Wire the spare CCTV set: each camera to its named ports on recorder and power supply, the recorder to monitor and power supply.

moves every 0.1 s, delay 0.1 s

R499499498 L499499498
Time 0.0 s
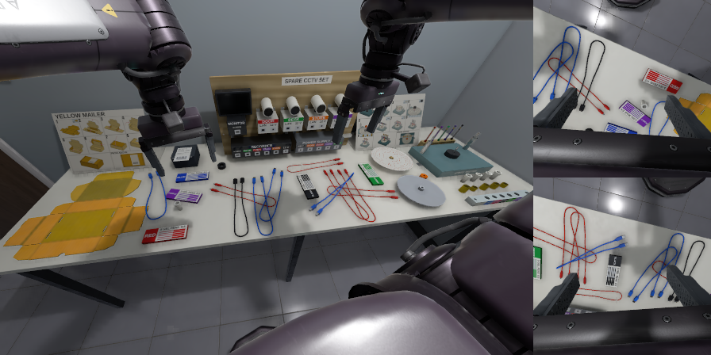C544 R558564353500600500410500457110e586493282 L453572334500600500410500457110e431499259 E474544

L500500498
L500502498500501499500
L500505498500503497500
L501507497500504495500
L501510497500506493500e483511504
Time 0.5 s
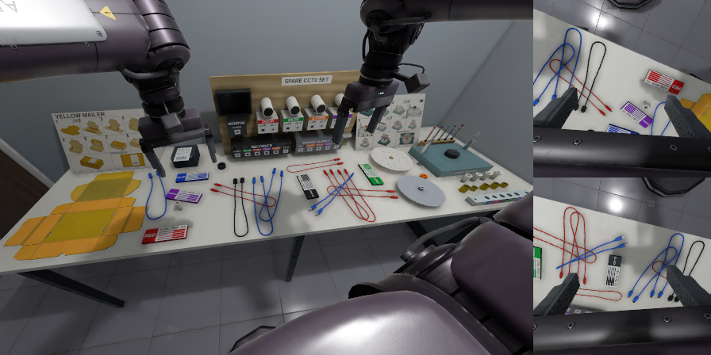C544 R557564353500600500410500457110e586493282 L453574334503600500409502460110e428501259 E474544

L502512498501507492500e478515505
L502514498502508491500e474517504
L502514498503509489500e470520502
L502514498504510487500e467524500
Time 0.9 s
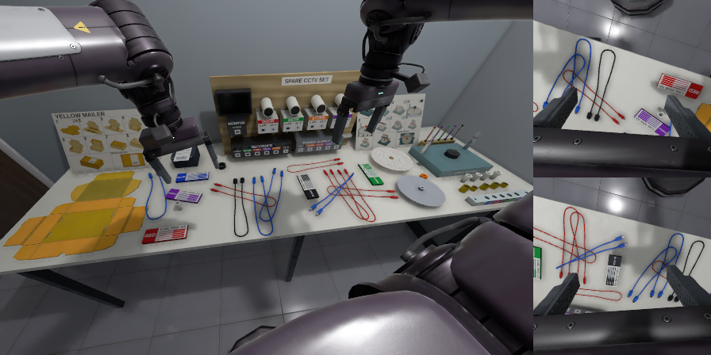C544 R557564353500600500410500457110e586493282 L454580334516599500406515471110e416508260 E474544

R500499498 L501514498506509486500e465527498
L499512499508508486500e463531494
L496510500510507486500e462535491
L491509501511506486500e462538486
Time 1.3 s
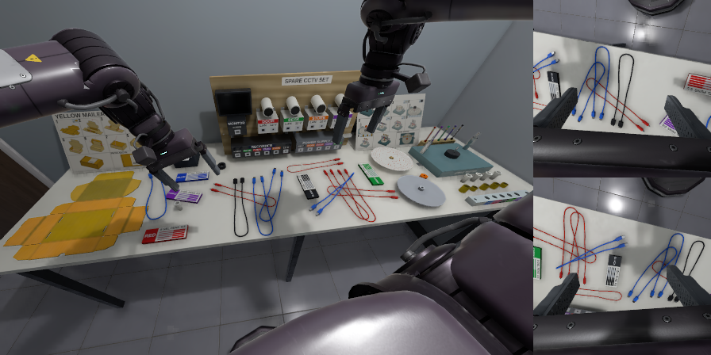C544 R558563353500600500410500457110e587493282 L455585334537593506408537486110e399521257 E474544

L485507502513504487500e464539481
L480505502515501488500e465541475
L472503501517498490500e468542469
L464503500517496493500e472539464
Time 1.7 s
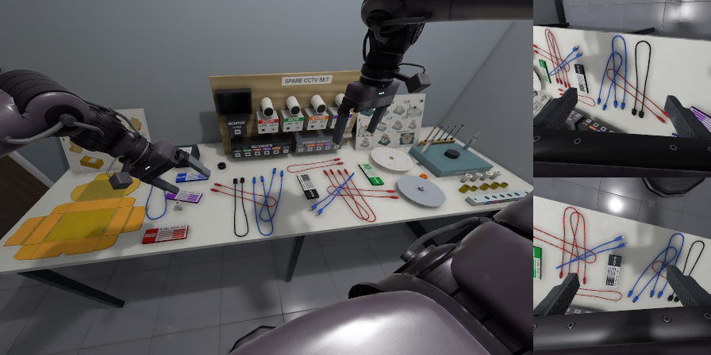C544 R558564353500600500410500457110e587493282 L447589336554581523417556500110e383539245 E474544

L458503499517494496500e476535460
L451503496517492500500e481533457
L446503492516490503500e485528454
L442503488515489505500e489522452
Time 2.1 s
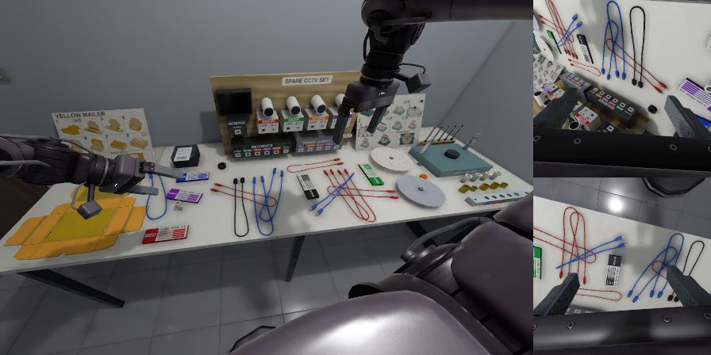C544 R558564353500600500410500457110e587493283 L427590335553569549418557507110e374554225 E474544

L440502484513488508500e494516452
L441502480511488511500e498511454
L443500477509488513500e501504456
L446499474507489514500e503499460
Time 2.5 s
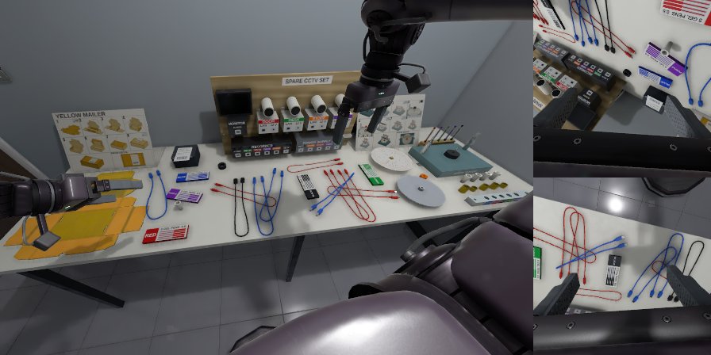C544 R558564353500600500410500457110e587493283 L401592328533564569410545501110e372558203 E474544

L450497473505490515500e505496464
L456496473504491516500e507494468
L462494475503493515500e507492472
L468493477501494514500
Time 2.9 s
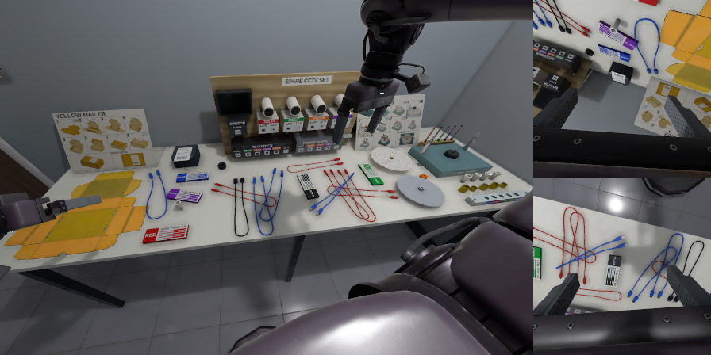C544 R558563354500600500410500457110e587493283 L379590317507563577403523490110e375555187 E474544

L474492479500495512500
L480493482500496511500
L485494486500497509500
L489495490500498506500
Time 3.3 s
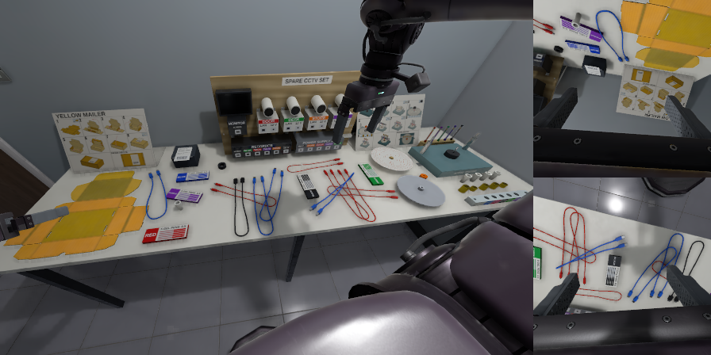C544 R558563354500600500410500457110e587493283 L368587309492562578401506484110e378552181 E474544

L494497494500498504500
hold
L500499499
hold
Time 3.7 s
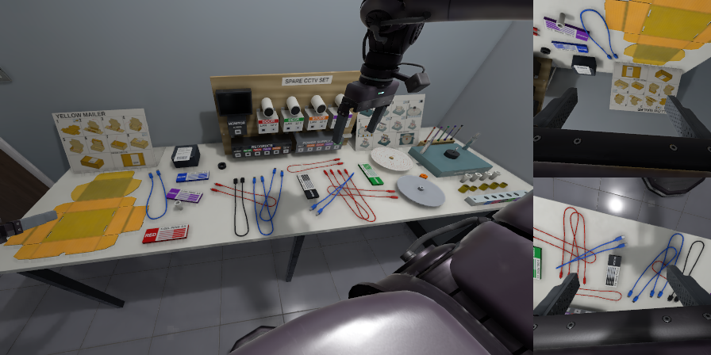C544 R558563354500600500410500457110e587493283 L365586307485562577402500481110e379550178 E474544

hold
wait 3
L502498498
hold
hold
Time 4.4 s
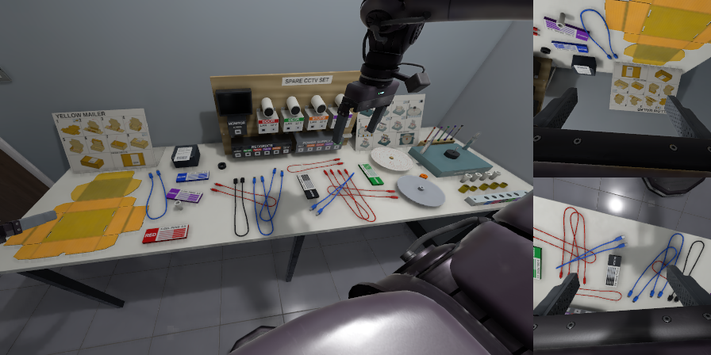C544 R558563354500600500410500457110e587493283 L365586306485562577402500481110e379550178 E474544

hold
R497503503503499501460
R493506507506498503460
R488510511510497505460
R483513516513496507500
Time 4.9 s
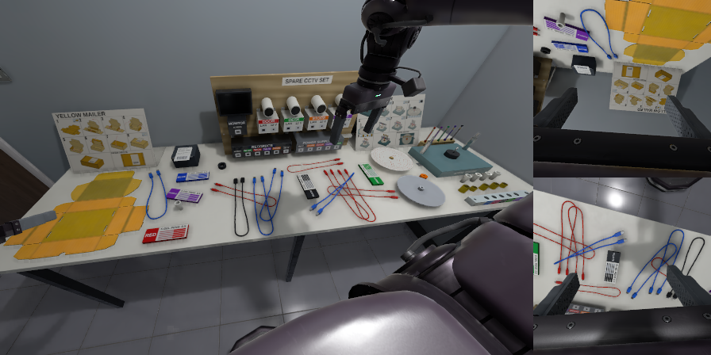C544 R556565355498600504410500456110e590495283 L365586306485562577402500481110e379550178 E474544

R480515518515495509460
R478515519516495509460
R478515519516495509460
R477515519516495510469
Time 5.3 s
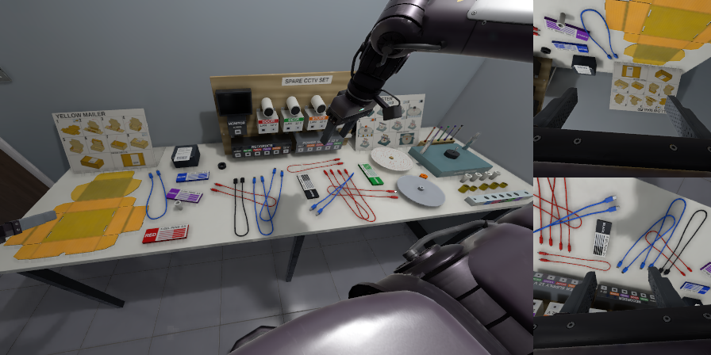C544 R546572365484595528414500449050e603509285 L365586306485562577402500481110e379550178 E474544

R477515519515495511500
R478515519515494511500
R478514519515494510500
R478514518515495511500e512534507
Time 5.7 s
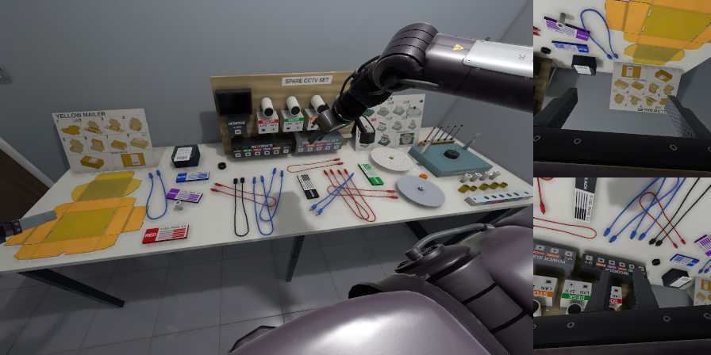C544 R535579374466582546419500441026e611524288 L365586307485562577402500481110e379550178 E474544

R479513516514496511500e511534505
R482511514512496510500
R487509510509496507500
R491505506506498505500
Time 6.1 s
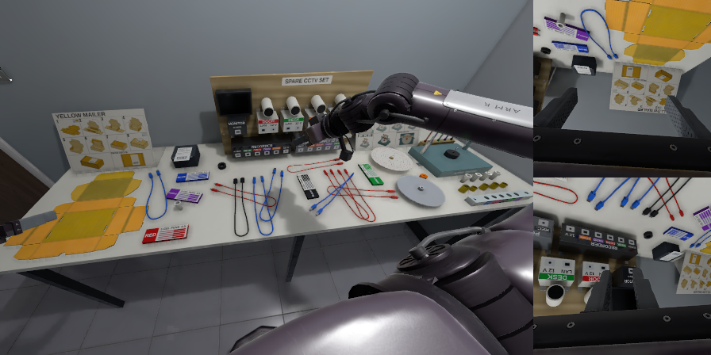C544 R526585381452566558423500436026e615536289 L365586306485562577402500481110e379550178 E474544

R496502501
hold
R502499498501500500500
hold
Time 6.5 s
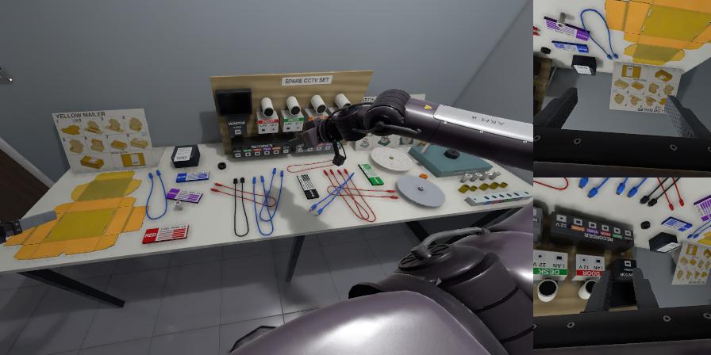C544 R524586382449562560424500435026e615538290 L365586306485562577402500481110e379550178 E474544

R501500499
hold
hold
B501497499
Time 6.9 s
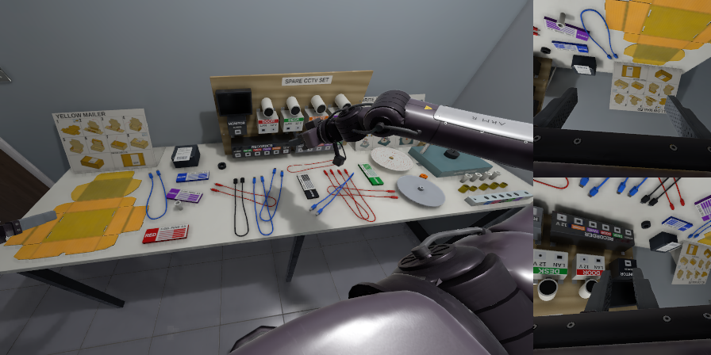C544 R524586383449561560424500435026e615537289 L365586306485562577402500481110e379550178 E474544

R501499498 B502491497
B503484495
B504477493
B505471492
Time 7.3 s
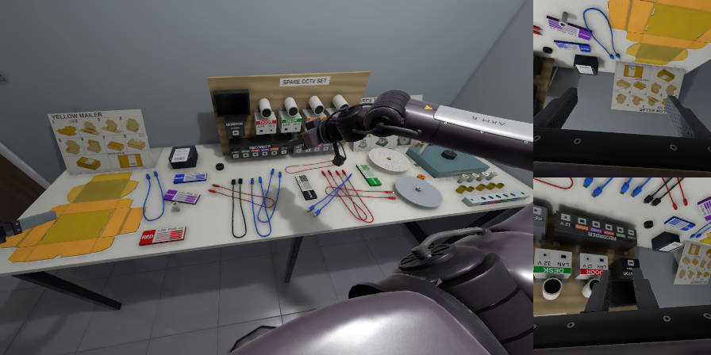C544 R525586383449561560424500435026e618537291 L365586307486562577402500481110e381550180 E474544

B506465490
B507460488
B508455487
B509450486
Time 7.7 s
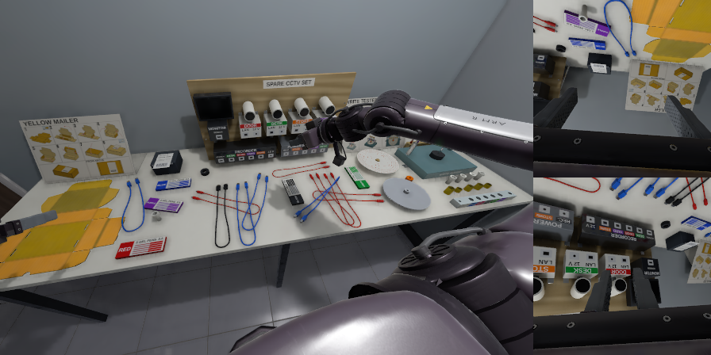C544 R525586383449561560424500435026e615537290 L365586307486562577402500482110e379550178 E474544

B509446484
B509443483
B510440482
B511437481
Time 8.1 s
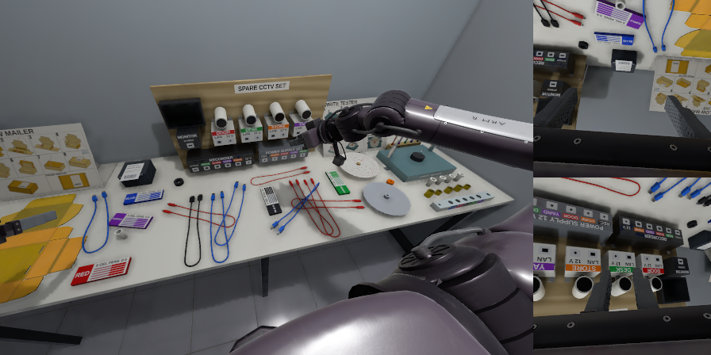C544 R524586383449562560424500435026e615537289 L365586307485562577402500481110e379550178 E474544

B511435481
B511434481
B511433480
B512433480
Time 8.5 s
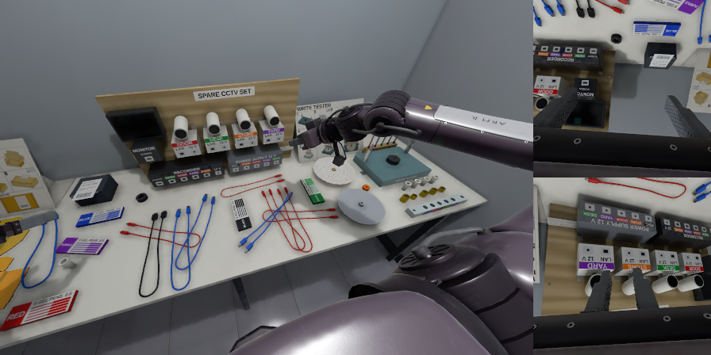C544 R524586382449561560424500435026e615537289 L365586306485562577402500481110e379550178 E474544

B512434480
B511436481
B510438482
B510440483
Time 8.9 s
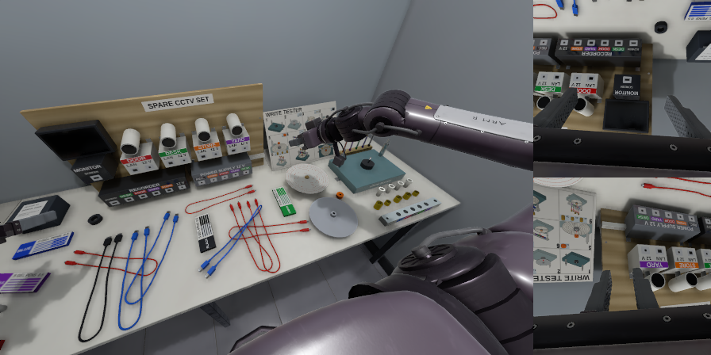C544 R524586382449561560424500435026e618537290 L365586306485562577402500481110e381550180 E474544

B510443483
B509447484
B508451485
B508456487
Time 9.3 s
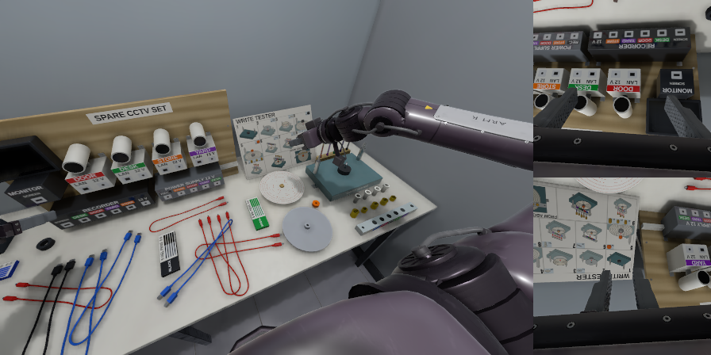C544 R524586382449561560424500435026e617537290 L365586306485562577402500481110e380550180 E474544

B507462489
B506467491
B505473492
B504479493
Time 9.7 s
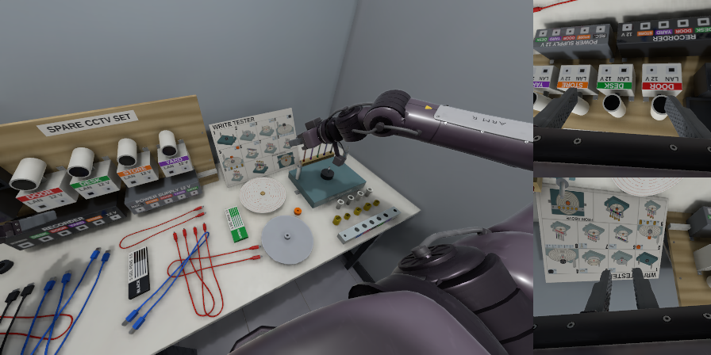C544 R524586382449561560424500435026e616537289 L365586306485562577402500481110e379550178 E474544

B502485495
B501491498
hold
hold
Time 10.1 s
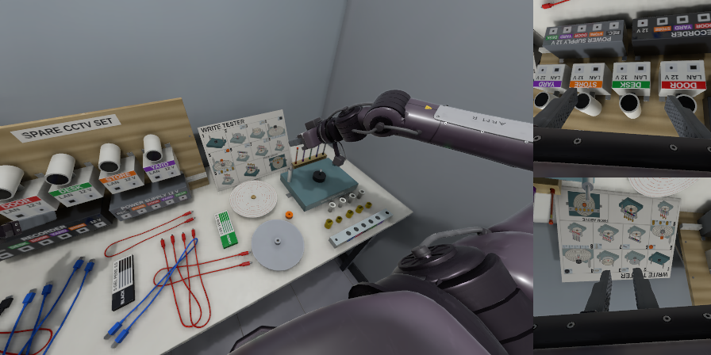C544 R524586382449561560424500435026e614537289 L365586306485562577402500481110e378550177 E474544

hold
hold
hold
hold
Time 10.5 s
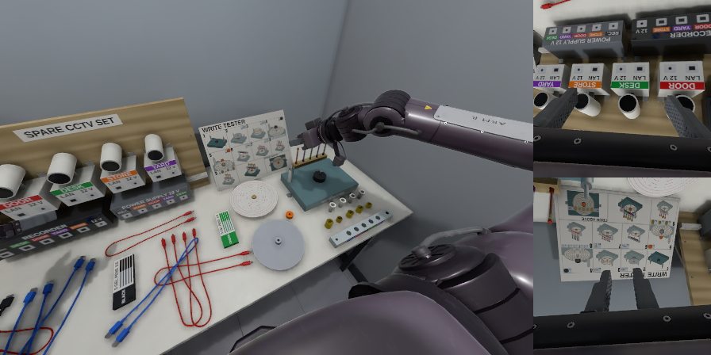C544 R524586383449561560424500435026e615537290 L365586307485562577402500481110e379550178 E474544

hold
hold
hold
E505500
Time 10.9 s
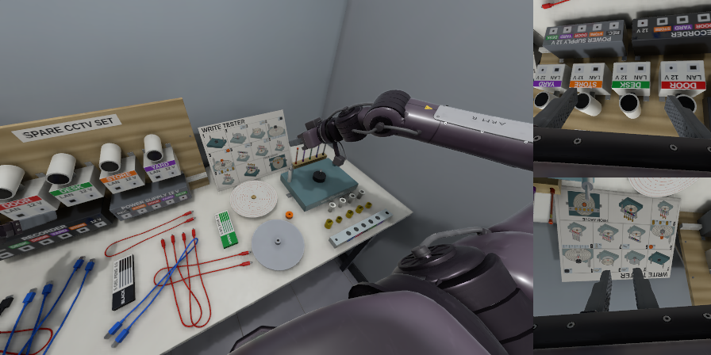C544 R524586383449561560424500435026e615537289 L365586306485562577402500481110e379550178 E474544

E525501
E556502
E590503
E615504
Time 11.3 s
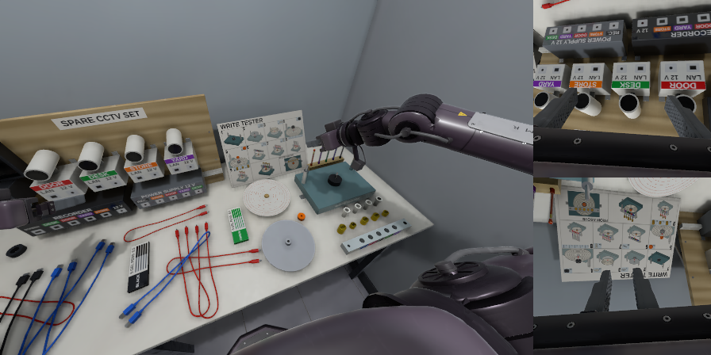C545 R554586375462561569412500452026e624537265 L383586332501562579400500501110e371550203 E486545

E627504
E624504
E605504
E572503
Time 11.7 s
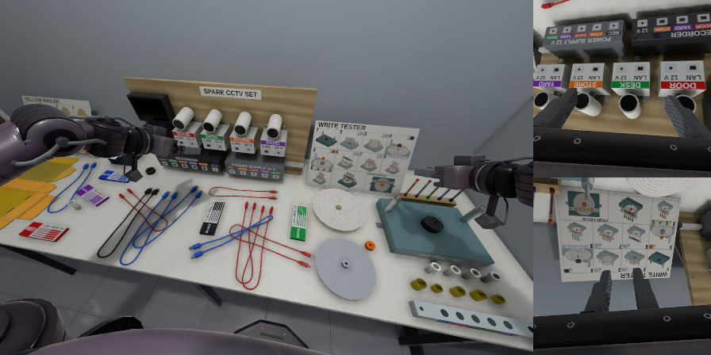C546 R620586327503561579400500503026e625537197 L451586377541562567415500552110e375550273 E516546

hold
hold
hold
hold
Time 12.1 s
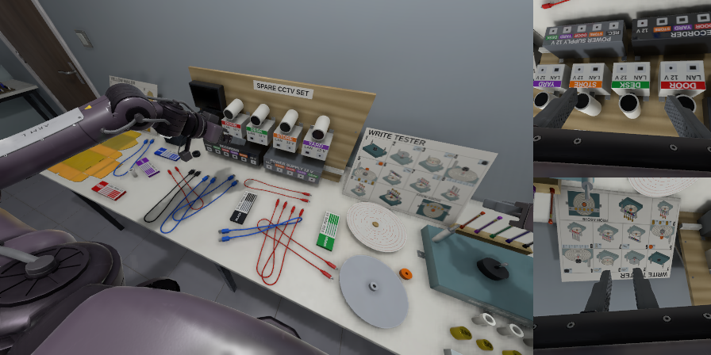C546 R632585310513561578401500517026e619537180 L471585382550562561422500563110e382550289 E524546

hold
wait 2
L499506493499502501460
L498514486497504503460
L496523478495507505460
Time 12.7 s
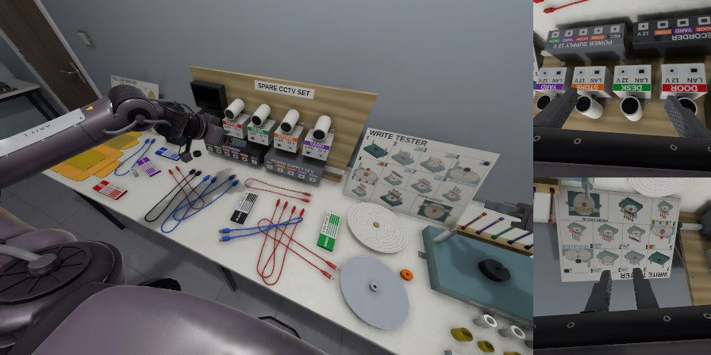C546 R632586310513561578401500517026e619537180 L471589380550564558424500565110e381549288 E524546

L496531471493509506500
L495536466492511508460
L494539464491512509460
L493540464492512509460
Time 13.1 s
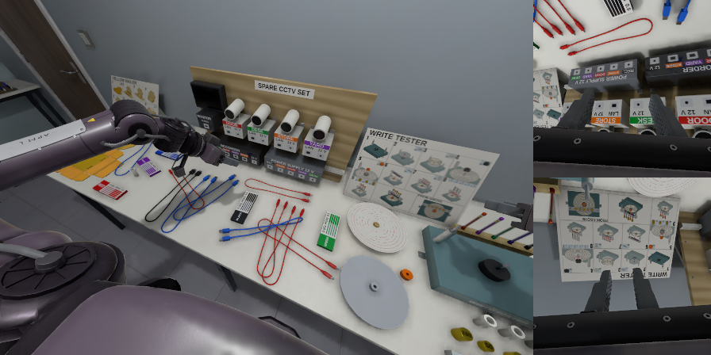C546 R632585310513561578401500517026e619537180 L469604366550576542436500577054e380547285 E524546

L493540463492512510470
L492539463493512510500
L492539463494512510500
L492539464494512511500
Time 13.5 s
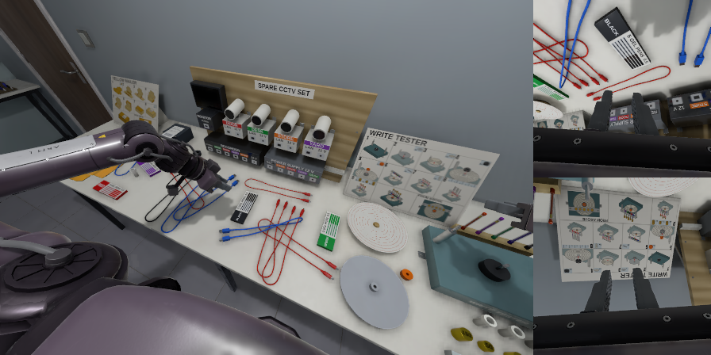C546 R632586310513561578401500517026e619537180 L465622350544587525451500587024e380546284 E524546

L492539465494512511500
L492540465495512511500
L492539465496511511500
L492536468496510511500
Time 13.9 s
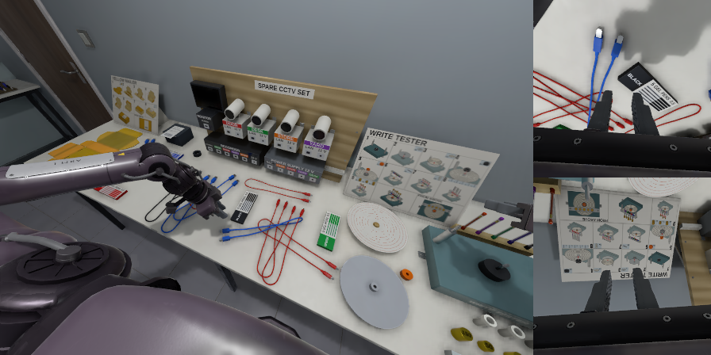C546 R632586310513561578401500517026e619537180 L462640334531594511468500595024e382550288 E524546

L493532472497510510500
L495523479498508507500
L496514486499505505500
L498507493
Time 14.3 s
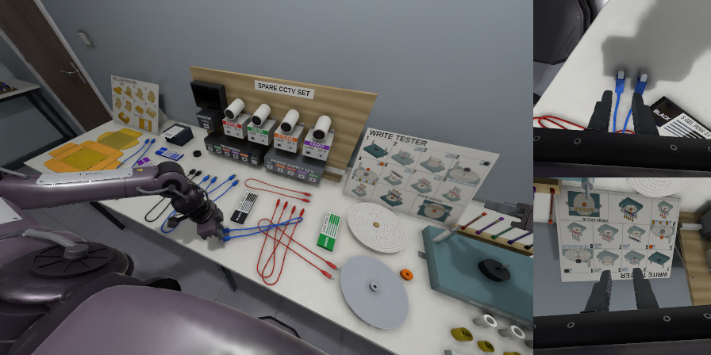C546 R632586310513561578401500517026e619537180 L460651326522598504479500598024e383554292 E524546

hold
hold
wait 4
L499500500
hold
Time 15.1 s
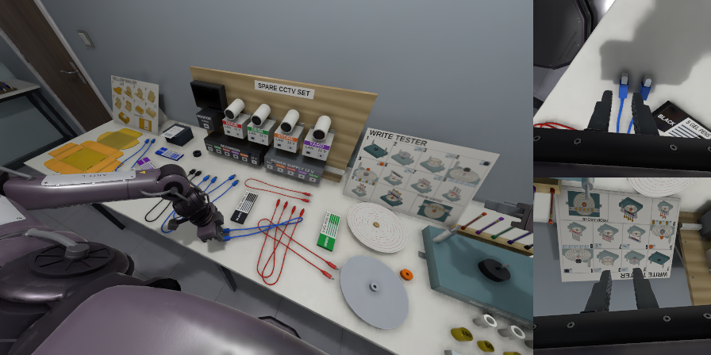C546 R632586310513561578401500517026e619537180 L460652325520598504480500598024e384555292 E524546

hold
hold
L504505501500500500497
L508512502500499500500
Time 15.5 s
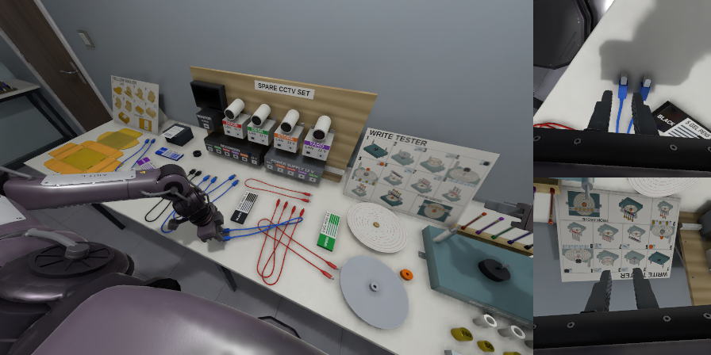C546 R632586310513561578401500517026e619537180 L460652325520598504480500598024e384555293 E524546

L507515502
L505515502
L503514501
L501512499
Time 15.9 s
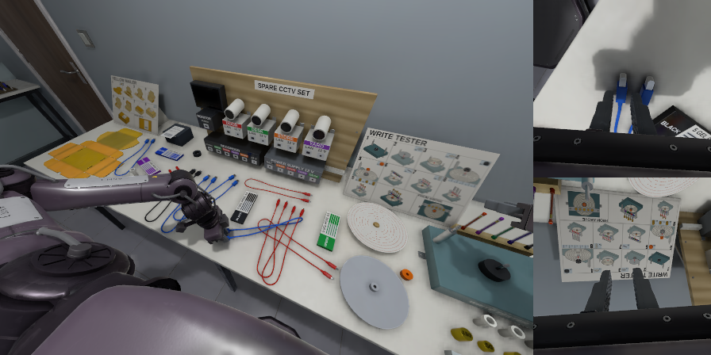C546 R632586310513561578401500517026e619537180 L463660326520598504479500598021e386561296 E524546

L499506499
hold
hold
L500500499500500500479
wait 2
